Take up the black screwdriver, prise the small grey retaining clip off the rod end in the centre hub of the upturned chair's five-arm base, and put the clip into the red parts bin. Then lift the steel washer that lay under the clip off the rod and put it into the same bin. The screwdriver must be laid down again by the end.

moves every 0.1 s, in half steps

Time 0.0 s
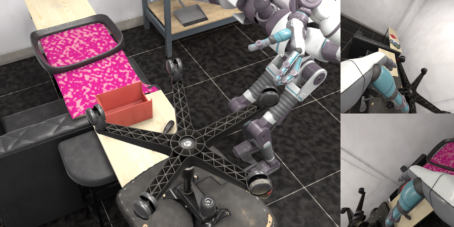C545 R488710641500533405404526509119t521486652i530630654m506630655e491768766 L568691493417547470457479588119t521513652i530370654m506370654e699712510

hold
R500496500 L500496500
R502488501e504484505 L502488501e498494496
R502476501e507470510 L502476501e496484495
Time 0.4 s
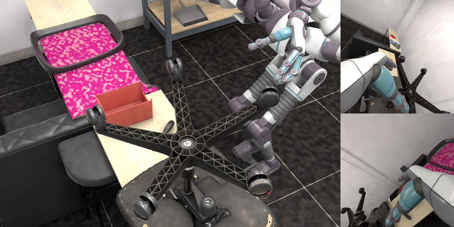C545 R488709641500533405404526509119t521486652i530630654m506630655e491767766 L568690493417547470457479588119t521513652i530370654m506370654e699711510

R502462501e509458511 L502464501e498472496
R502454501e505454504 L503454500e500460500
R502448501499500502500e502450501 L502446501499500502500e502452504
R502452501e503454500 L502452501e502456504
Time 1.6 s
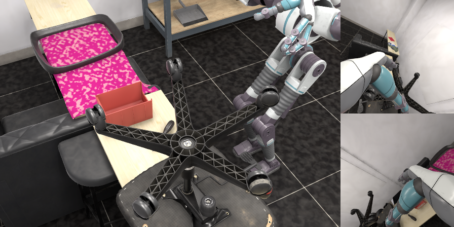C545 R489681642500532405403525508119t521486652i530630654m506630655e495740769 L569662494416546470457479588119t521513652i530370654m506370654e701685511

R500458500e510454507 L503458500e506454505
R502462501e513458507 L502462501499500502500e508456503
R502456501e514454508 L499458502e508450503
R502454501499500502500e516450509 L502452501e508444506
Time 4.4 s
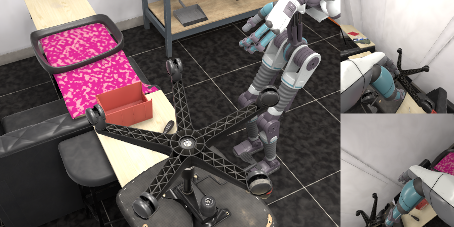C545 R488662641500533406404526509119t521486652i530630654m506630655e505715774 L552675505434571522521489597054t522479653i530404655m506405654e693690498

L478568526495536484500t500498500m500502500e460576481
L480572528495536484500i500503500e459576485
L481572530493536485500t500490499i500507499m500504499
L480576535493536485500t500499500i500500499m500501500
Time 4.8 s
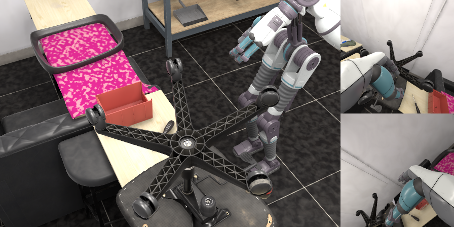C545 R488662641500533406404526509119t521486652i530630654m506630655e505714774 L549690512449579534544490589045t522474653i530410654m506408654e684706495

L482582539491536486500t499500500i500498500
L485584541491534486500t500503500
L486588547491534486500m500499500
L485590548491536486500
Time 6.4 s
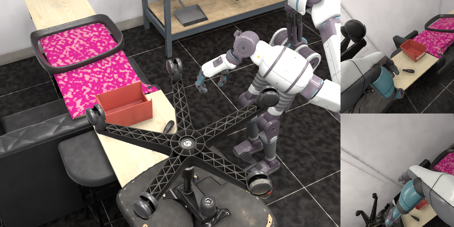C545 R488662641500533406404526509119t521486652i530630654m506630655e505714774 L535766554503599515598494518049t522477653i530407655m506407654e656747499

L456584547480534503500
L451582544479532505500
L448580541478532506500
L444580536478532506500
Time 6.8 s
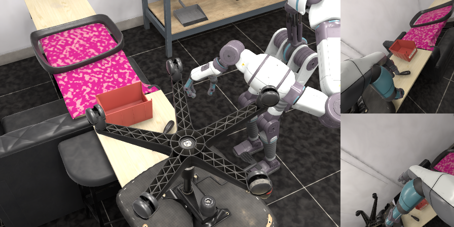C545 R488662641500533406404526509119t521486652i530630654m506630655e505714774 L525784563502600500600498494049t522477653i530407655m506407654e646759505

L439580533478532506500
L435580529480532508500
L428582524479532509500
L424582519479530509500
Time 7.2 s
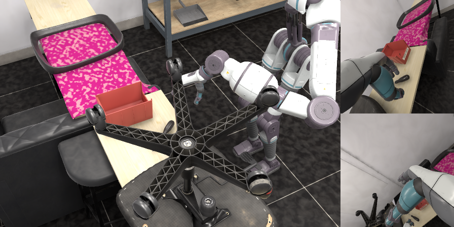C545 R488662641500533406404526509119t521486652i530630654m506630655e505714774 L511800569496599484596500471049t522477653i530407655m506407654e635768512

L425580515481528509500
L428576507484524508500
L442570498488516506500
L457562491491510506500
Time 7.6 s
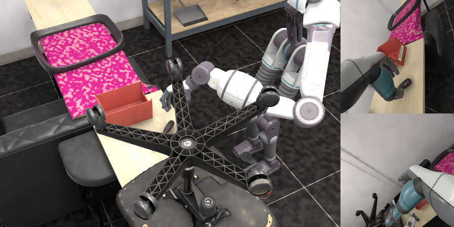C545 R488662641500533406404526509119t521486652i530630654m506630655e505714774 L495818570488596473589499455049t522477653i530407655m506407654e625774518

L477540491
hold
L500500497
hold
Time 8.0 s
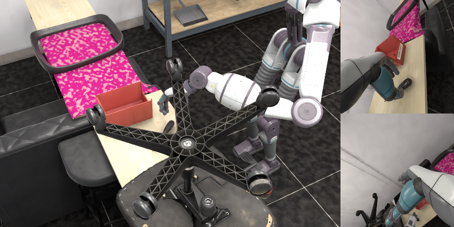C545 R488662641500533406404526509119t521486652i530630654m506630655e505714774 L493821570486595472589500454049t522477653i530407655m506407654e624775519

L500502500
L498512499
L494522498
L490538497
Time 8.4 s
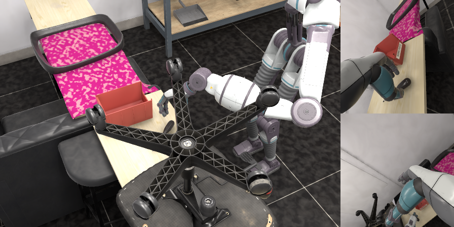C545 R488662641500533406404526509119t521486652i530630654m506630655e505715774 L492824569486595473589500454049t522477653i530407655m506407654e624776520

L485548497
L487550493
L490542490
L493534490
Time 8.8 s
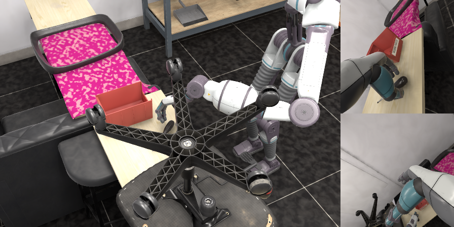C545 R488662641500533406404526509119t521486652i530630654m506630655e505714774 L490833568486595473589500454049t522477653i530407655m506407654e623779522

L496532492
L496526495
L498520496
L497510498
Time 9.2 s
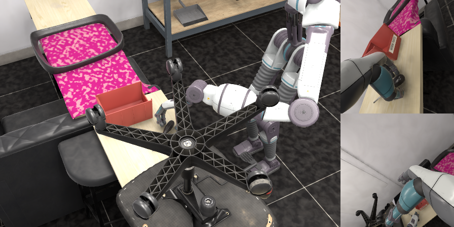C545 R488662641500533406404526509119t521486652i530630654m506630655e505714774 L489838567486595473589500454049t522477653i530407655m506407654e624780524

L500504497
hold
hold
Lt500499500i500501500m500501500
Lt500495500i500505500m500505500
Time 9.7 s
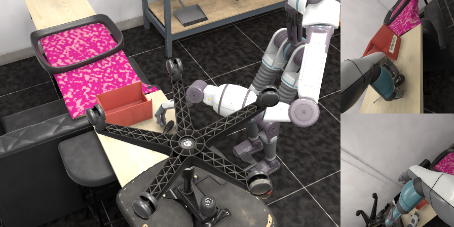C545 R488662641500533406404526509119t521486652i530630654m506630655e505715774 L489839567485595473589501454048t522476653i530407655m506408654e624780524

hold
Li500505500m500505500
Lt500497500i500505500m500505500
Lt500497500i500506500m500505500
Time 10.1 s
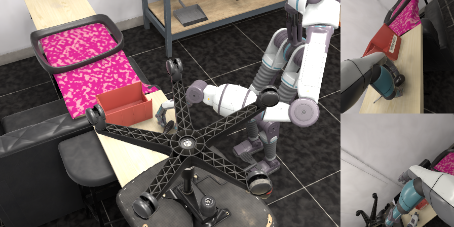C545 R488662641500533406404526509119t521486652i530630654m506630655e505715774 L489838567485595473589501454039t522472653i529411655m506413654e624780524

Li500506500m500505500
Lt499497500i500506499m500505500
Lt499497500i501507499m500505500
Lt500497500m500505500
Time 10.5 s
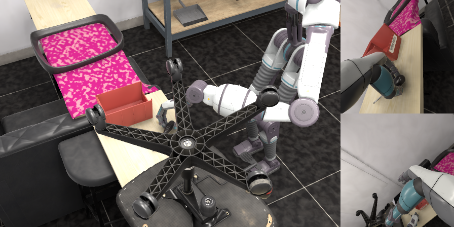C545 R488662641500533406404526509119t521486652i530630654m506630655e505715774 L489839567485595473589501454029t521469653i530418654m506419655e624780524

Lt500501500m500499500
Li500504500
hold
Li500504500
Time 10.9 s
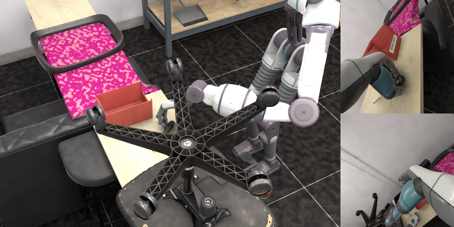C545 R488662641500533406404526509119t521486652i530630654m506630655e505714774 L489838567485595473589501454030t521470653i530420655m506418655e624780524

Lt500495499i500502499m500502499
Lt501483496i500508497m500506498
Lt503473493i499515495m500509497
Lt503472492i499518494m500509497
